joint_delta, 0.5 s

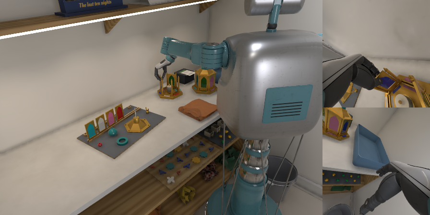R joints 10 25 -5 139 18 -101 23, 399 -253 142, 0 0 -100, 100 0 0, 96, tips 15 -12 123, 21 106 124, 4 106 125. L joints 94 34 -112 57 66 -90 121, 579 433 128, -1 5 -100, 7 -100 -5, 1, tips 15 -38 124, 21 -54 125, 4 -53 125. Torso joints 349. Base. Camera -878 512 733, 87 -4 -50, -8 -100 -6

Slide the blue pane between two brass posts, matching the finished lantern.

L489488499480498504496499t501491497i500505498m500504498 B500500500
